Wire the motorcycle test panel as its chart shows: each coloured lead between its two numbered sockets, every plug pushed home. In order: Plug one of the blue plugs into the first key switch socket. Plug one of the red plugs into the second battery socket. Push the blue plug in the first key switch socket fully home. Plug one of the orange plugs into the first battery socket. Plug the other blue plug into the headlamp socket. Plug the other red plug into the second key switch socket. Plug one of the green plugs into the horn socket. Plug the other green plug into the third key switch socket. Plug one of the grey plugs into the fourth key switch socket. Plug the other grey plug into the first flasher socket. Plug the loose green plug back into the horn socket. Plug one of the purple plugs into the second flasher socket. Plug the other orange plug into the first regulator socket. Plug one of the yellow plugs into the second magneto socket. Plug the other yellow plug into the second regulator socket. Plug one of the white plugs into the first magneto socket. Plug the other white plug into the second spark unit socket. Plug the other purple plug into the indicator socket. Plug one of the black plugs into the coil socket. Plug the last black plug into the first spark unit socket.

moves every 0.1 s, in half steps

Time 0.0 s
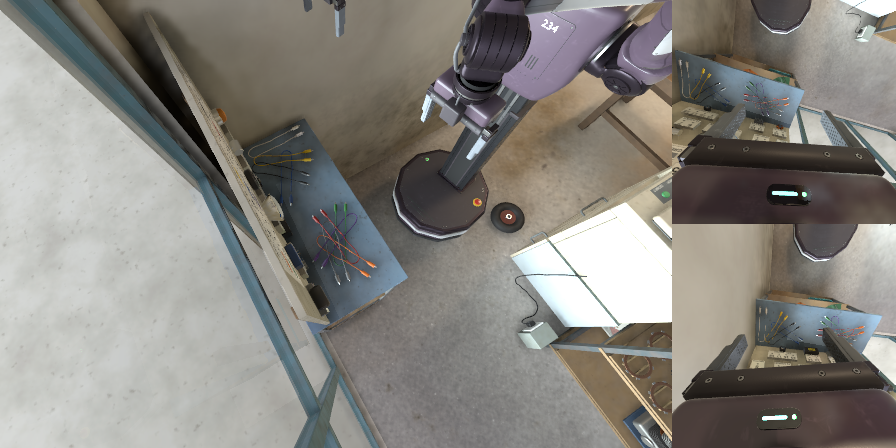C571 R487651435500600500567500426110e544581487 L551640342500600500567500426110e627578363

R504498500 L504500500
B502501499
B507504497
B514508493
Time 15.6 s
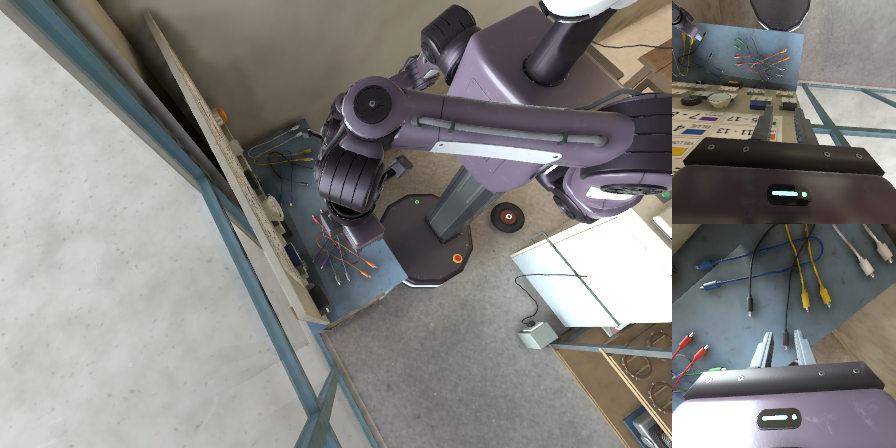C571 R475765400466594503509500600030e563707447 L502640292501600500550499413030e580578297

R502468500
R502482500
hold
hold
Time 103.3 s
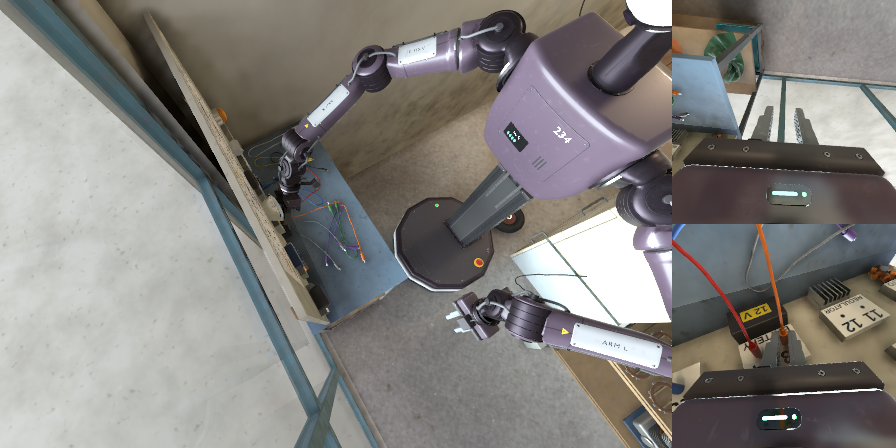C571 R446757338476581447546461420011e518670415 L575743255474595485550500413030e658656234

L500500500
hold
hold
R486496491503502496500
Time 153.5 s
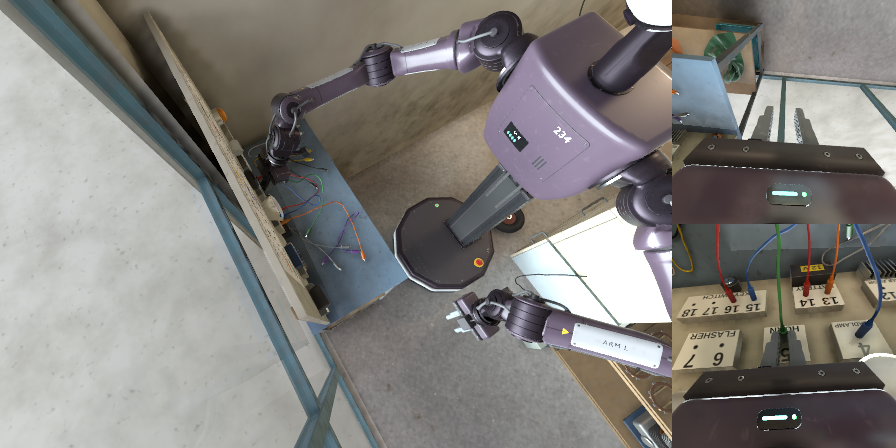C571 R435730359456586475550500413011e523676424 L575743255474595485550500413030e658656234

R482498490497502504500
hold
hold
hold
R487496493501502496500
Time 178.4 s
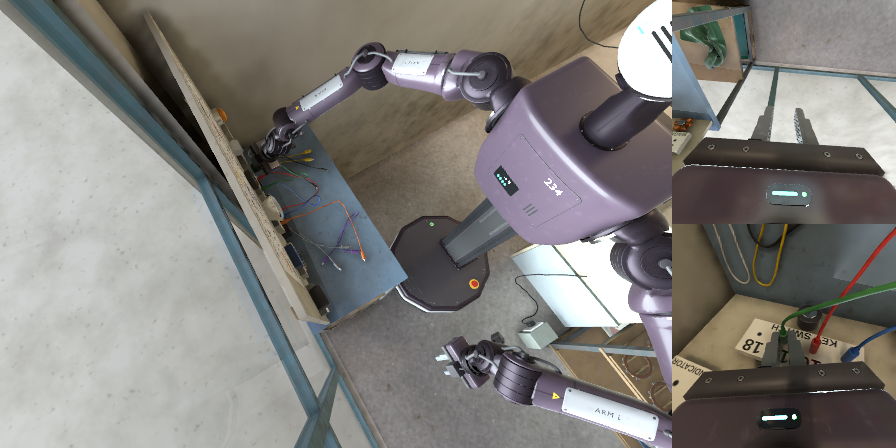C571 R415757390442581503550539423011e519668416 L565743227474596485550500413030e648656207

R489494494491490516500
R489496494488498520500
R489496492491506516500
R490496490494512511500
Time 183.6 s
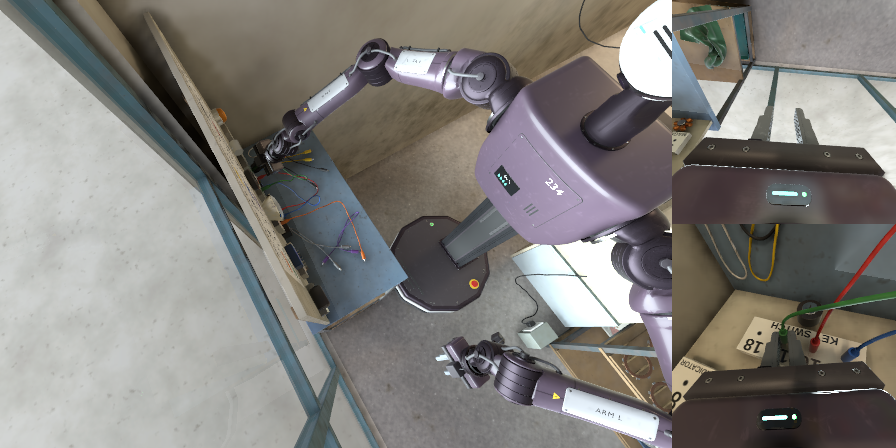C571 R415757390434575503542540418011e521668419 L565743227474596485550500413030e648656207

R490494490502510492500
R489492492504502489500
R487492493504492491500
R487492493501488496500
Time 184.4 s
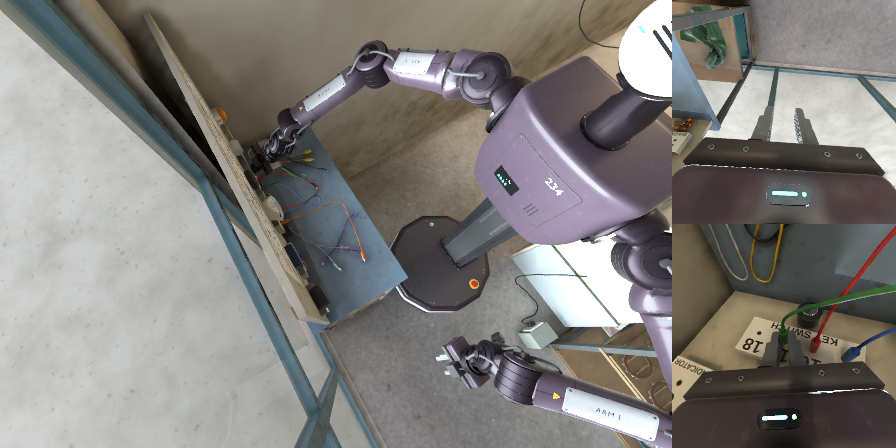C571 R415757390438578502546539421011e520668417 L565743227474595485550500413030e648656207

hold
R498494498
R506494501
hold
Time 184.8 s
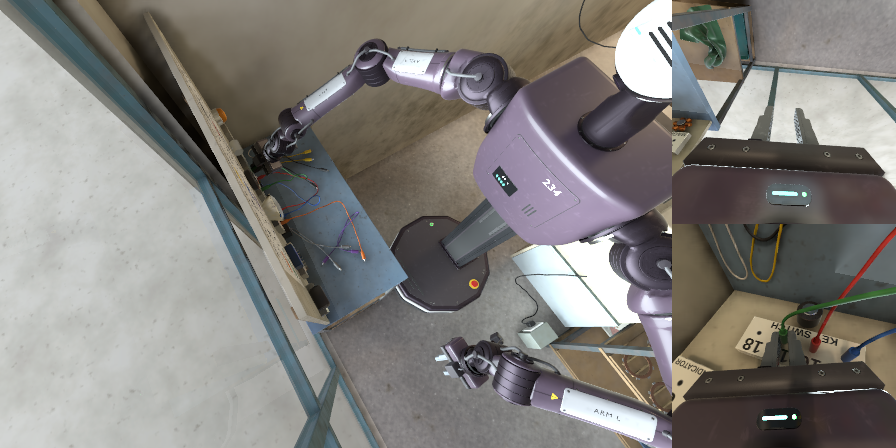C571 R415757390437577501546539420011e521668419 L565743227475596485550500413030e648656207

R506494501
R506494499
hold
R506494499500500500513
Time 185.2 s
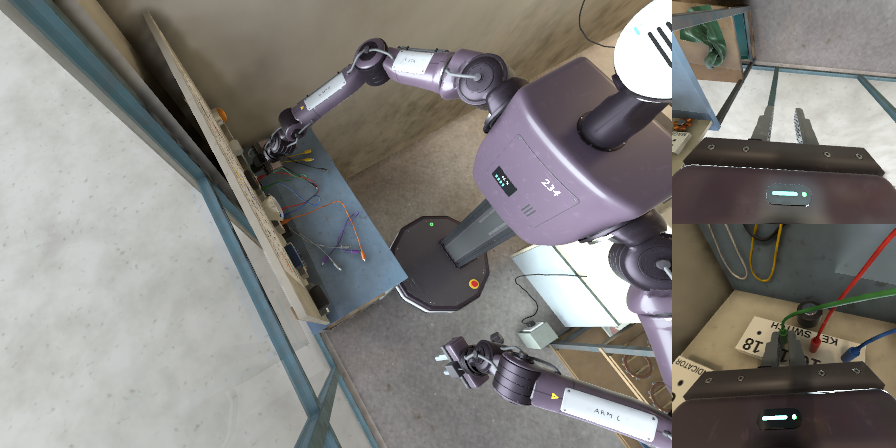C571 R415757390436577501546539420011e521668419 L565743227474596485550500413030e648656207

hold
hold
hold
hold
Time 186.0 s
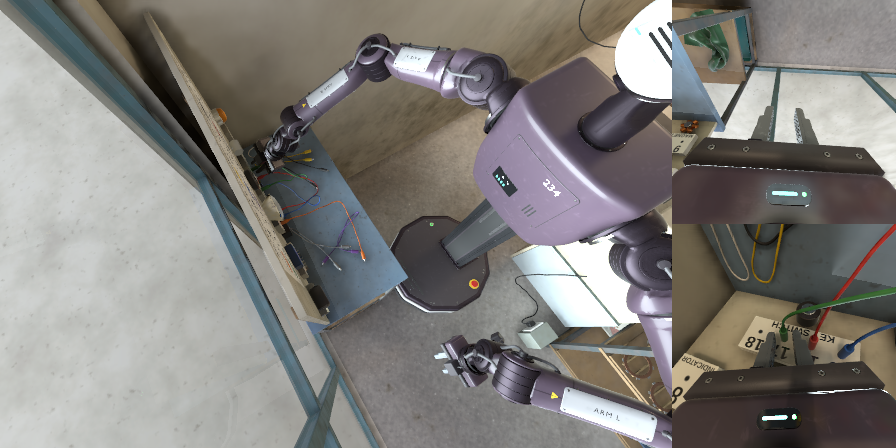C571 R417755390436577501546539420024e522666421 L564743228474596486546500411030e648656207

R567456503496494497500 L482472541500536500500
R591452496493486495500 L477466555500546500500
R601456484488476489500 L475468552500544500500
R606464472485470483500 L477472542500538500500
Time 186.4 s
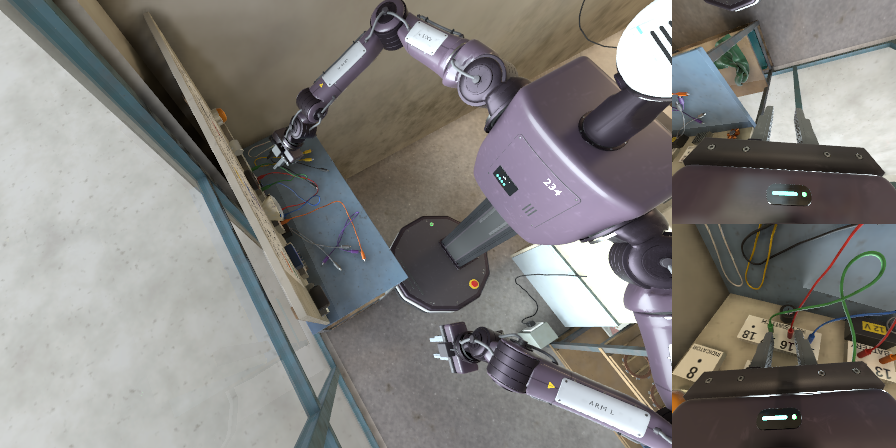C571 R435746389440580491555533424030e531653435 L559736239471596495517500401030e642657206

R607468464485466481500 L484480529500528500500
R610468461486464479500 L490488518500518500500
R608466460488464479500 L498494510
R604466462488466477500
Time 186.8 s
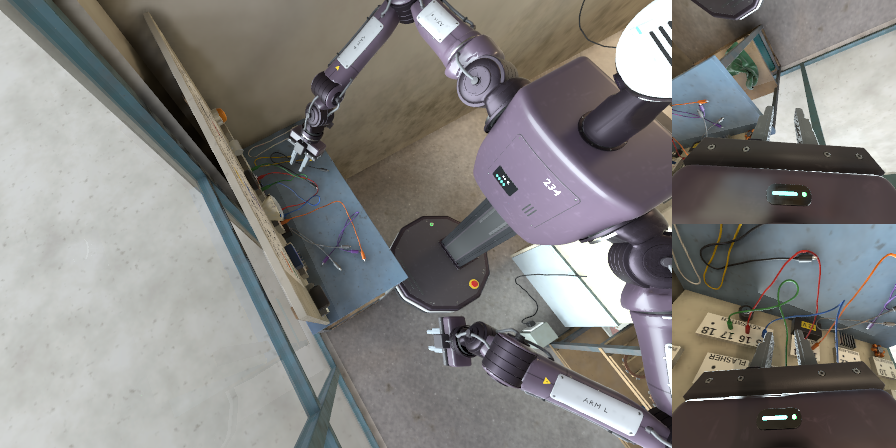C571 R461738380460586467579514440030e539640441 L556733244471596499502500400030e639657206

R591470465490468480500
R573474470493474482500
R554482476495480487500e507500504
R534488484498486491500
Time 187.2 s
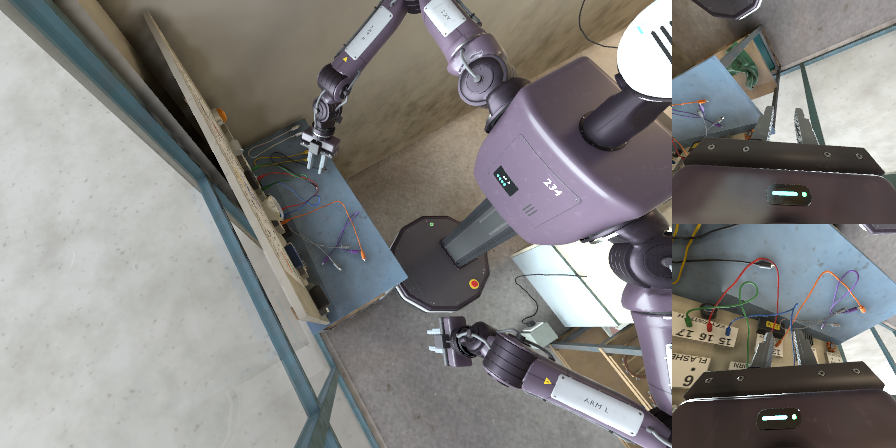C571 R474733374477588458589502455030e543635443 L556733243471596499502500400030e639657206

R518492491499494496500
R509498498
hold
hold
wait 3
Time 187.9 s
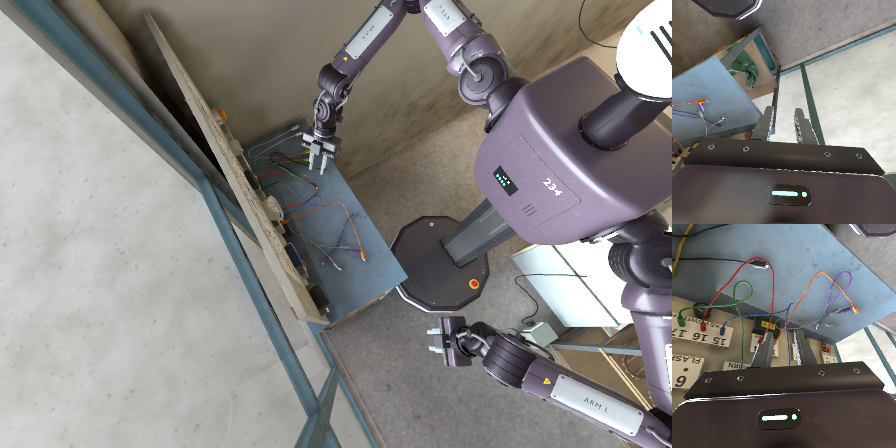C571 R476733374479588457590500456030e544635444 L556733244471596499502500400030e639657206

R500500498 L502500498
hold
hold
L502498498
hold
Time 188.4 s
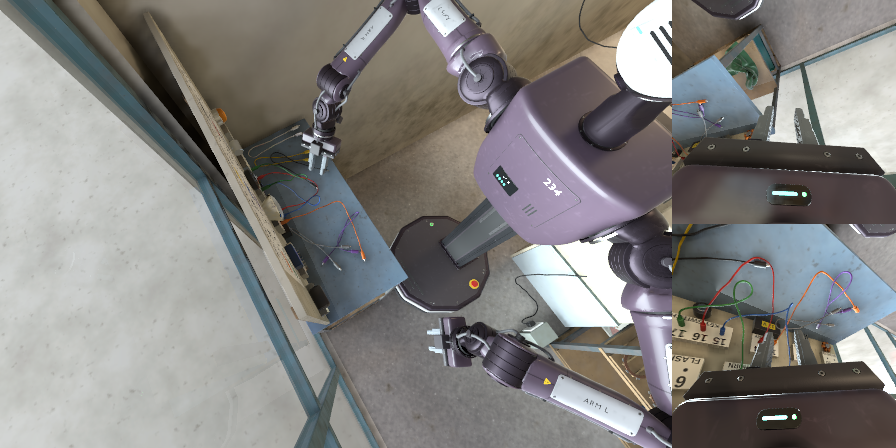C571 R475733374479588457590500456030e543635443 L556733243471596499503500400030e639657206

B500504500
B501516500
B502530501
B502539501
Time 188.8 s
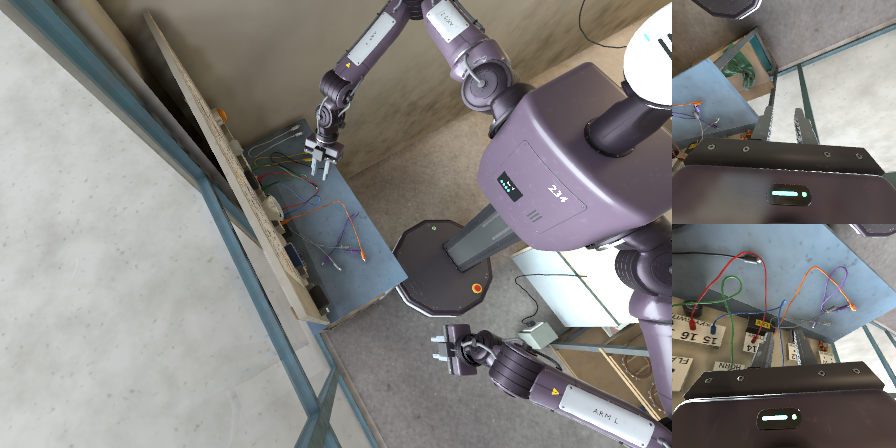C571 R478734369479588457590500456030e546635437 L558733239471596498502499400030e642657200

R509492487 B501538501
B501527500
L498496510500502500500 B501511500
hold
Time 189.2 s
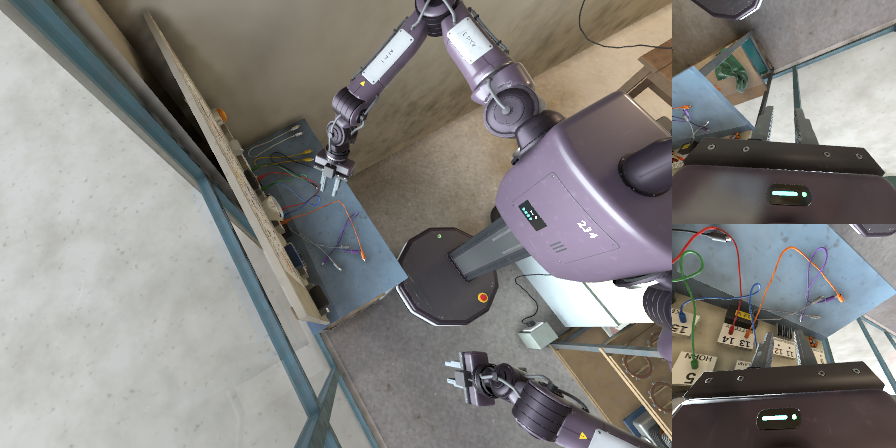C571 R485732355478588458590501456030e552635426 L566733224470595500502501400030e648657189

L490494520
hold
hold
hold
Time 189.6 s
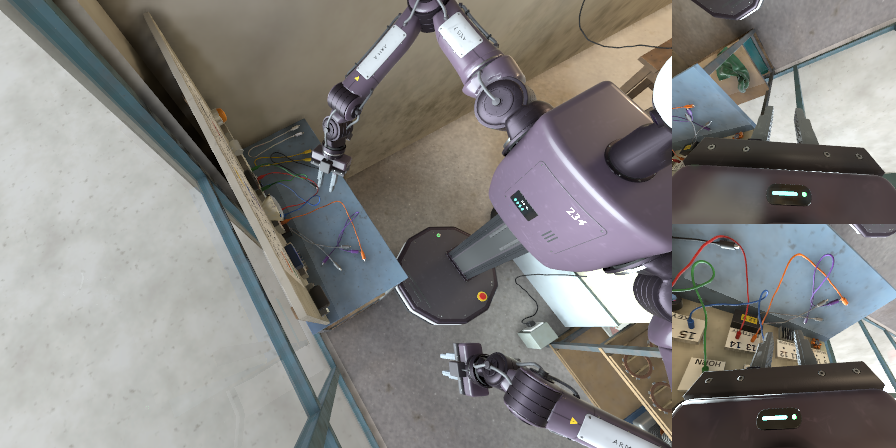C571 R483733358479588457590500456030e551635427 L564733228471596499502500400030e647657190

hold
hold
hold
hold
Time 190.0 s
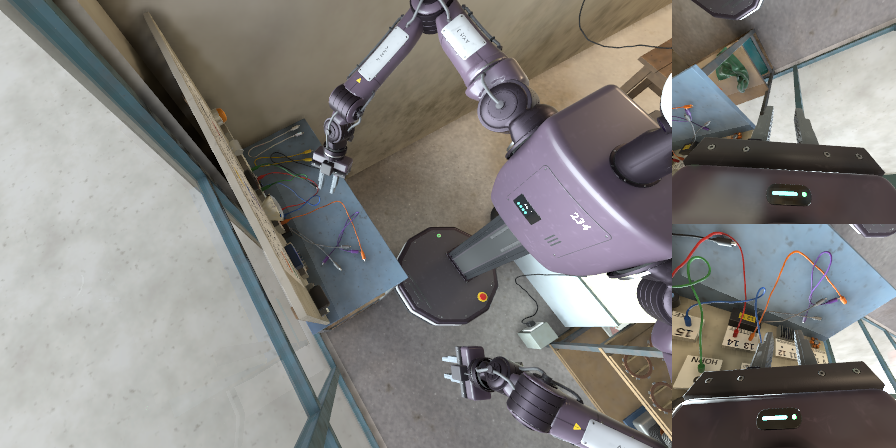C571 R484733357479588457590500456030e551635427 L564733227471596499502500400030e647657190

R502500502 L502500502
R504508499e498514500 L504510499e498512500
R505524497e498532500 L505528497e498530500
R502540498e496546499 L502542498e498544500
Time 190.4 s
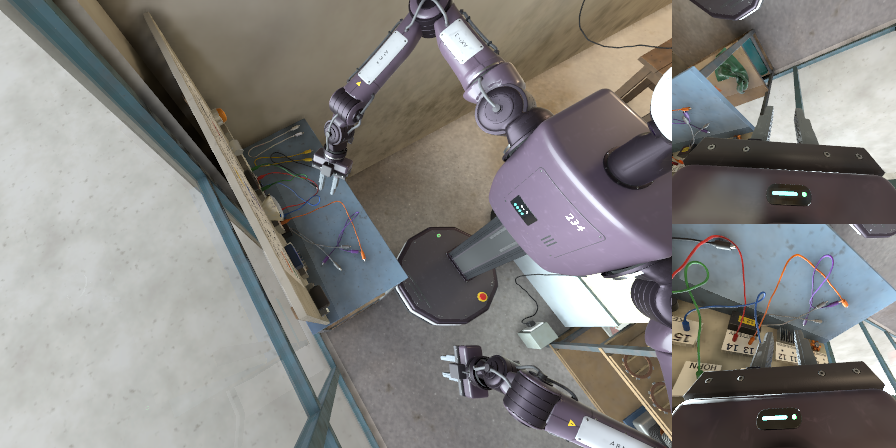C571 R484737357479588457590500456030e551638427 L564737227471596499502500400030e647660190

R500546500e494548499 L502548500e498546502
R502548500e495544497 L502546500e498542500
R502540500e498542500 L502540500e498540500
R504524501e502538500 L502526498e498536500
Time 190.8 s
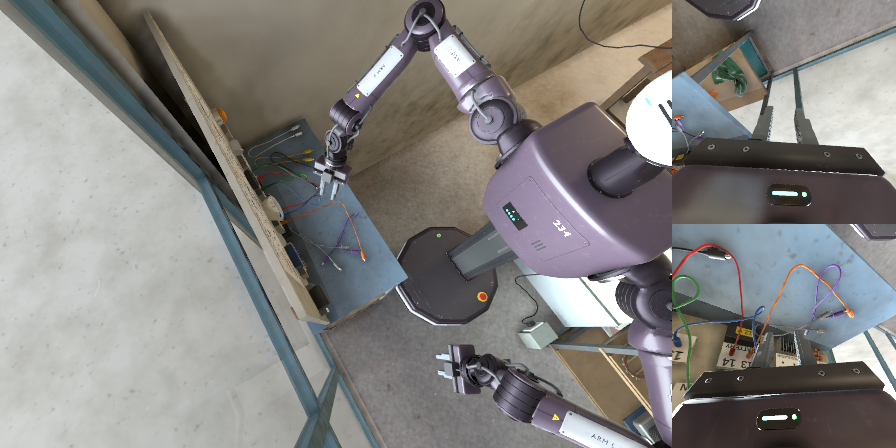C571 R483747357479588457590500456030e551648427 L564746227471596499502500400030e647670190

L504510499
hold
hold
hold
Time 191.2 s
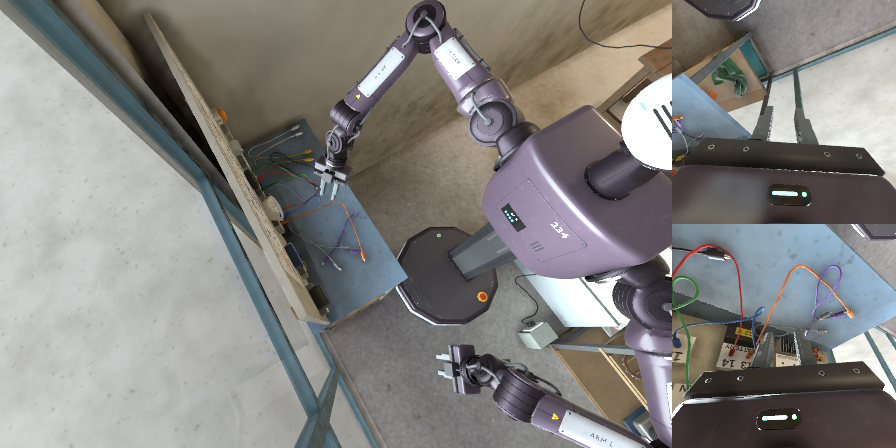C571 R484747357479588457590500456030e552650427 L564748227471596499502500400030e647672190

L502500500
R502500498
R502504492500498500500
R502510478498492500500
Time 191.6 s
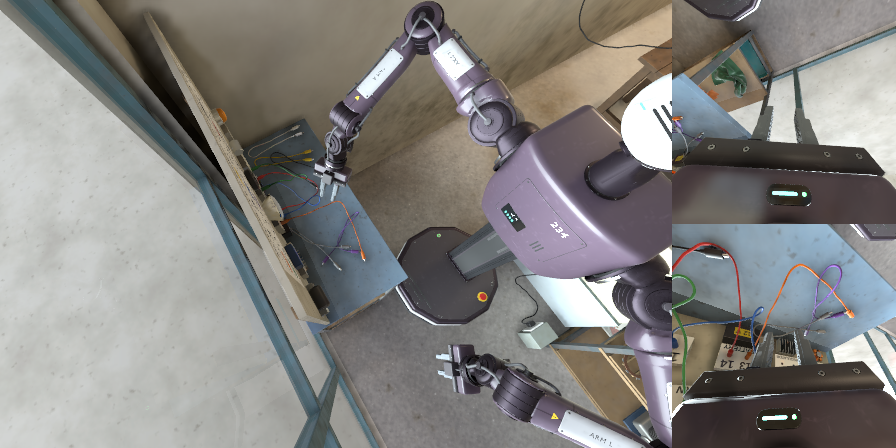C571 R483748357479588457590500457030e551651427 L564748227471596499502500400030e647672190

R502518460494486499500
R504528440492480498500
R506532422492472498500
R508532408494468499500
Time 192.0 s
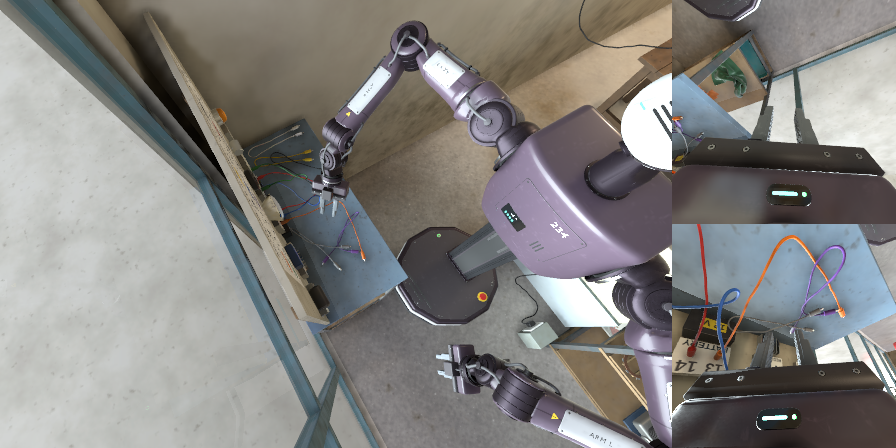C571 R484755341490585449597497475030e544660423 L564748227471596499502500400030e647672190

R513530396494464501500e445560450
R516524393493462503500e443548441
R515516397493462503500e444540436
R519514408495466503500e452532437
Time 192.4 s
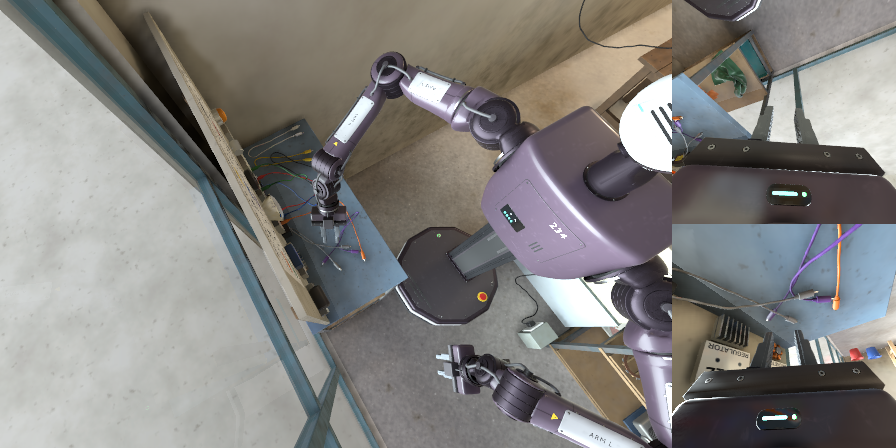C571 R486760321502583444600497500030e531671411 L564748227471596499502500400030e647672190

R518508422497472504500e461524443
R514504442497478504500e471518453
R511502464497484504500e480510467
R507500483
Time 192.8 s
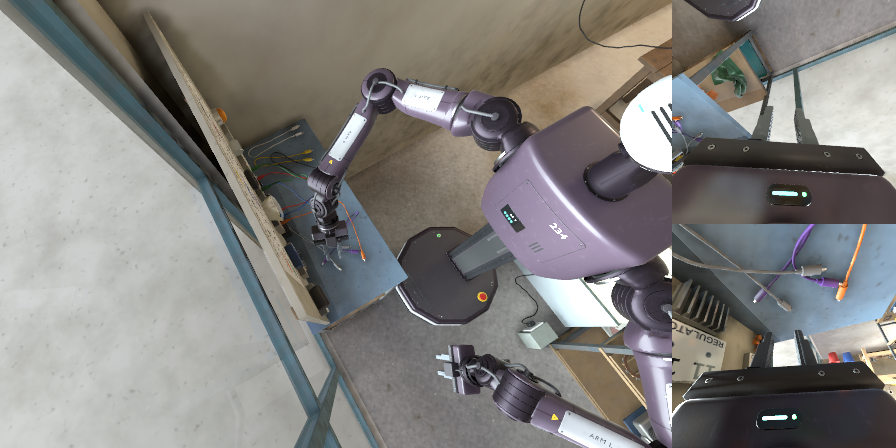C571 R489762307510582444598500518030e525674401 L564748227471596499502500400030e648672190

R503498496
hold
hold
R502504500500500500507
R503526495
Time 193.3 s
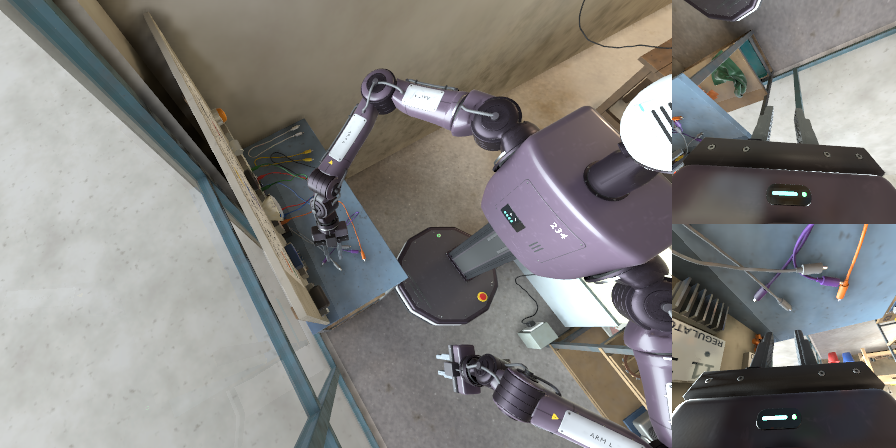C571 R489762307510582443598500518030e525675401 L564748227471596499502500400030e648672190

R504552489
R505566485
R503566484
R504554491
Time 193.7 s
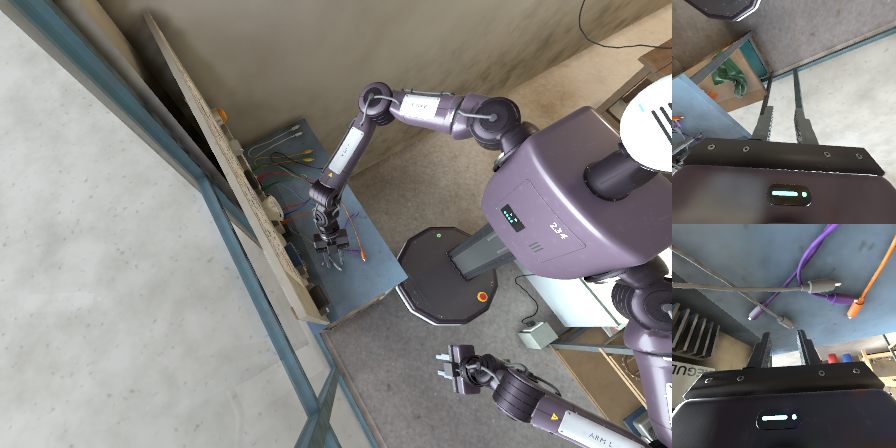C571 R489775304511582443598500518037e523681395 L564748227471596499502500400030e648672190

R504536499
R502518502
R502504500
R502500500
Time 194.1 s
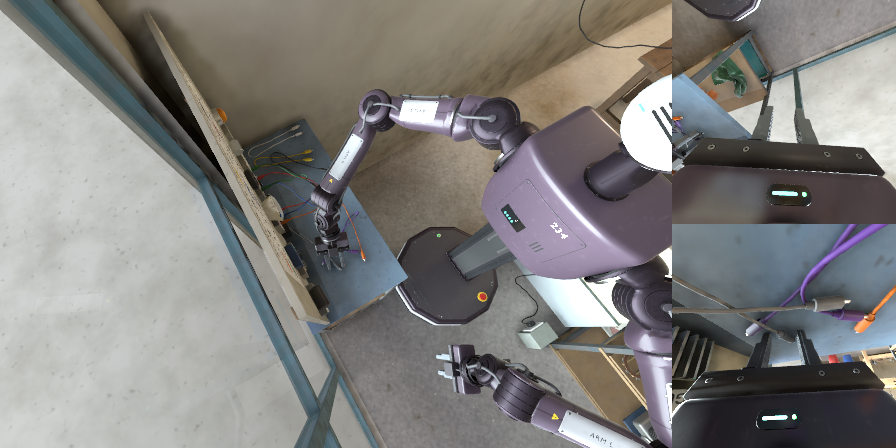C571 R490780303510582443598500518036e523684393 L564748227471596499502500400030e648672190

R502500500500498500463
hold
hold
hold
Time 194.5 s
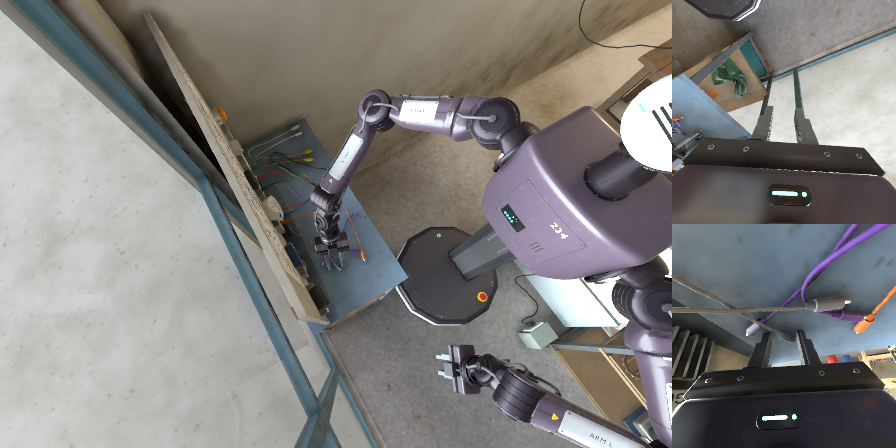C571 R489780303511582443598500519036e523683393 L564748227471596499502500400030e648672190

hold
hold
hold
hold
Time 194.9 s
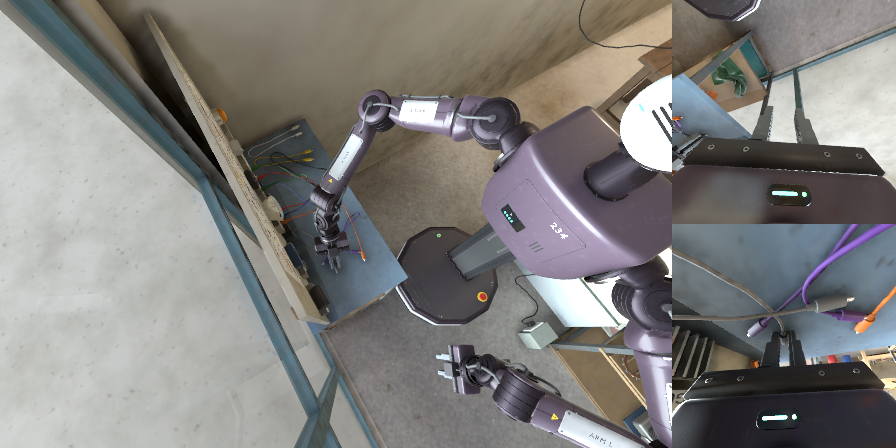C571 R489780303511582443598500519011e523683393 L564748227471596499502500400030e648672190

hold
R502486500
R504472503
R501454504500504500500
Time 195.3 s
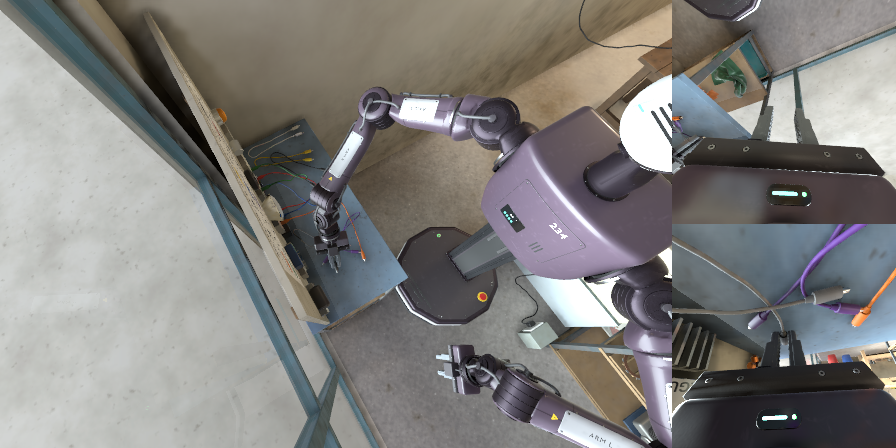C571 R490777304511582444598500519011e523682394 L564748227471596499502500400030e648672190

R502442509498508500500
R504436509494512499500
R506434511494514499500
R506424511494514499500
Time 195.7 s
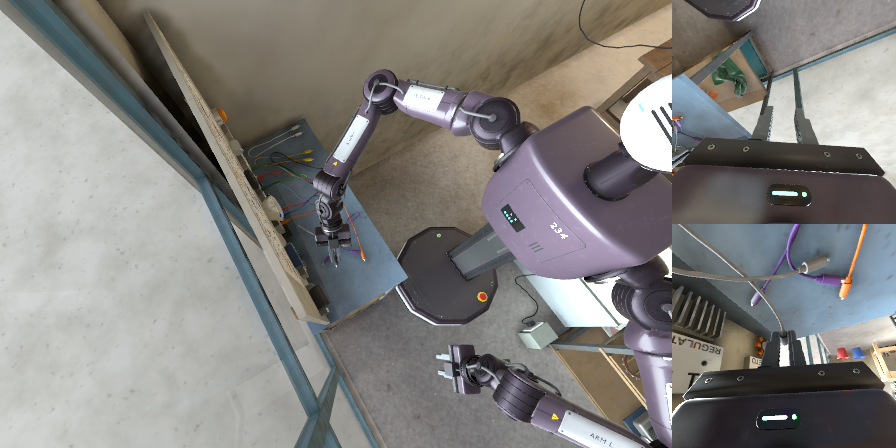C571 R490762306506580440600500509011e527677402 L564748227471596499502500400030e648672190

R506410511492516498500
R505394515492518500500
R507382518490522500500
R509376518488526500500
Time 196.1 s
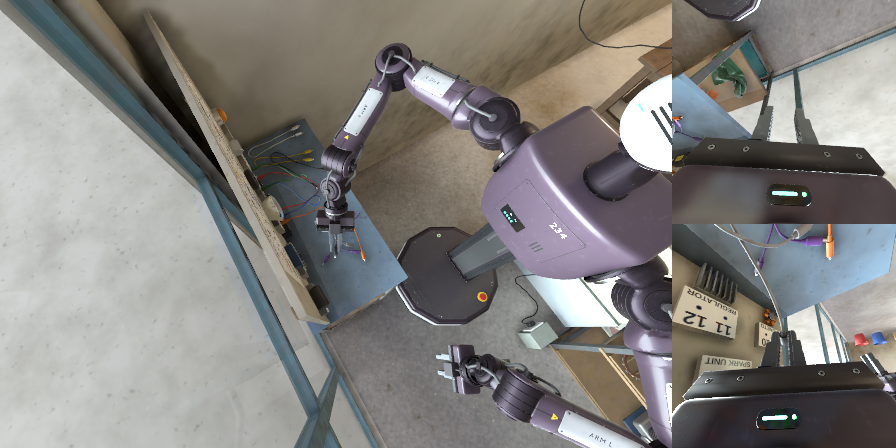C571 R491738309495576435600500493011e534667414 L564748227471596499502500400030e648672190

R509376516487526502500
R505380515485526501500
R505384513485526503500
R506388511485524503500
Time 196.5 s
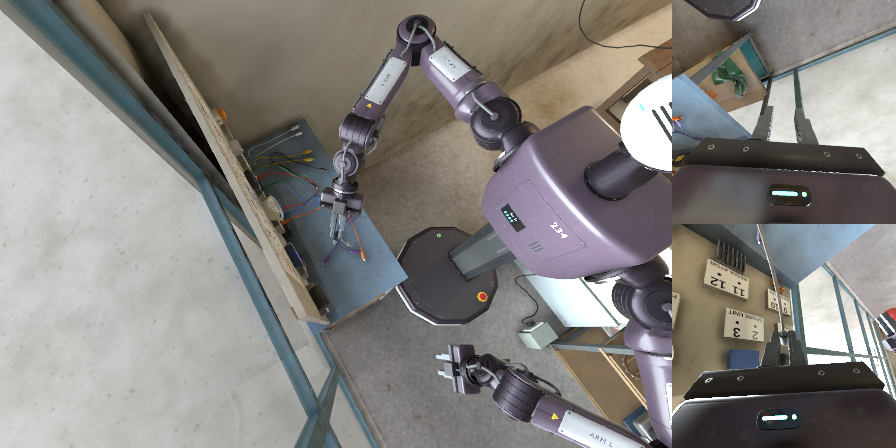C571 R492715312482569430597500475011e545656424 L564748227471596499502500400030e648672190

R504388511485522503500e542478525
R504388511485522505500
R502388509484520507500
R501392506486518507500
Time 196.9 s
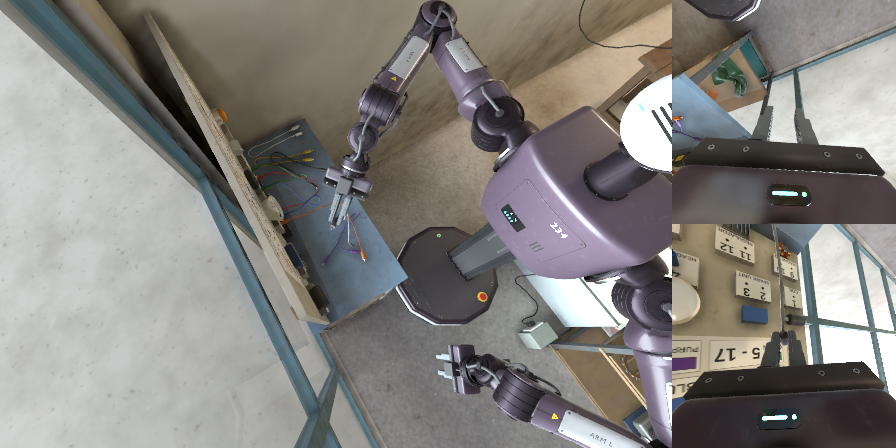C571 R492691315467560427591500459011e556651429 L564748227471596499502500400030e647672190

R499396506486518507500
R499400506484516507500
R497400504484514509500
R498400502483514511500
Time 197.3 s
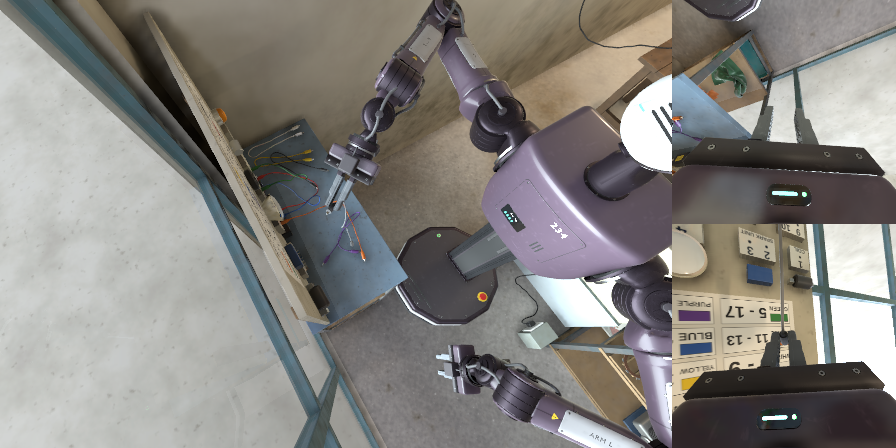C571 R491666316453548426585500447011e560651431 L564748227471596499502500400030e647672190

R498400502485514511500
R498400502485514511500
R495400503485514511500
R496404511485514511500e470510488
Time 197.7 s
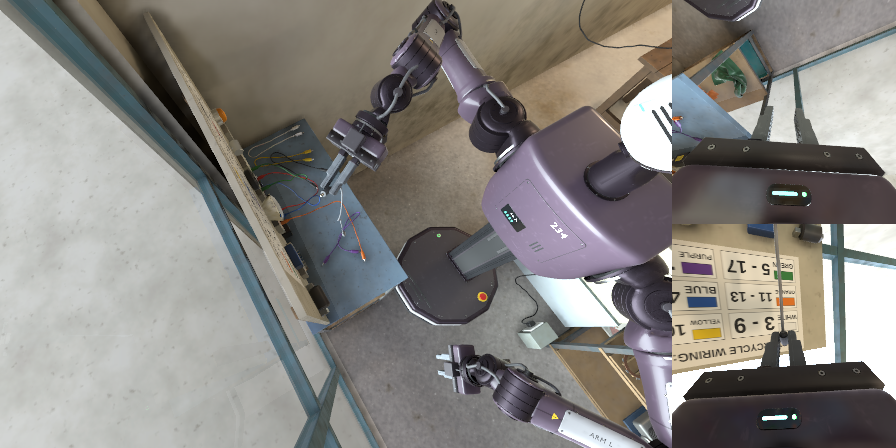C571 R490644317442535427578500438011e557652430 L564748227471596499502500400030e647672190

R496412522487514512500
R494432540490514510500
R493454554494514507500
R494464560497512505500
